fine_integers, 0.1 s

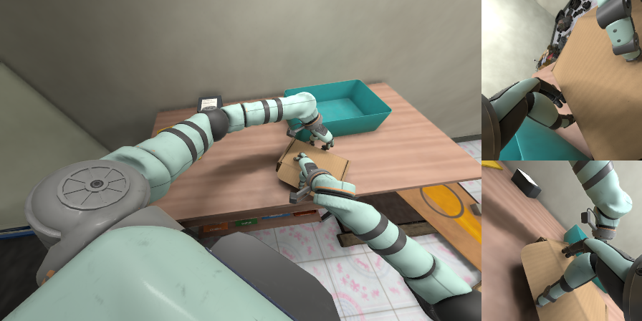R 445 54 874, 23 16 -96, 80 53 28, 81, tips 14 -12 103, 18 89 104, 3 90 106. L 602 34 861, 23 0 -97, -3 100 0, 25, tips 13 -20 104, 17 -58 105, 3 -58 105. Base. Head 33 50. Camera 118 43 1365, 45 35 -82, 54 -84 -7
44509,5380,87419,14043,26320,3801,8060,1384,-1154,10297,1777,8898,10428,309,8960,10585,60159,3424,86127,-384,29052,12,2489,1266,-2048,10441,1737,-5792,10491,319,-5801,10493,0,0,0,5780,8680

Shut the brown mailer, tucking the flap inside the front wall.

44860,5272,86833,13697,25678,5136,8060,1311,-969,10351,1793,8933,10377,320,8920,10536,60172,3434,86111,-385,29054,18,2452,1286,-1977,10441,1747,-5743,10511,321,-5795,10496,4,-3,-4,5764,8678
